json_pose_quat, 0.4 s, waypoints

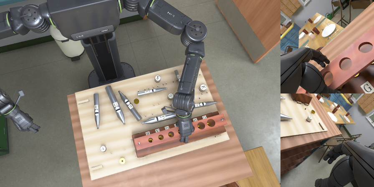R 430 -380 154, 0 0 -100, 91 42 0, 43, tips 13 11 105, 20 67 106, 5 67 105, -9 33 55, -18 33 50. L 652 269 143, 0 -2 -100, -100 0 0, 62, tips 12 -1 104, 20 -76 105, 6 -76 105, -8 -34 53, -18 -33 49. Base. Camera 753 55 1133, -32 8 -94, 27 96 -1
{"right": {"position": [0.430, -0.380, 0.154], "rotation": [0.001, -0.538, -0.843, 0.002], "gripper": 0.043, "thumb": [0.013, 0.011, 0.105], "index": [0.020, 0.067, 0.106], "middle": [0.005, 0.067, 0.105], "ring": [-0.009, 0.033, 0.055], "little": [-0.018, 0.033, 0.050]}, "left": {"position": [0.652, 0.269, 0.143], "rotation": [0.007, 0.706, -0.709, 0.004], "gripper": 0.062, "thumb": [0.012, -0.001, 0.104], "index": [0.020, -0.076, 0.105], "middle": [0.006, -0.076, 0.105], "ring": [-0.008, -0.034, 0.053], "little": [-0.018, -0.033, 0.049]}, "base": [0.000, 0.000, 0.000]}

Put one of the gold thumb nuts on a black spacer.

{"right": {"little": [-0.017, 0.033, 0.050]}, "left": {"position": [0.653, 0.269, 0.152], "thumb": [0.012, -0.002, 0.104], "ring": [-0.008, -0.034, 0.055], "little": [-0.018, -0.033, 0.050]}}
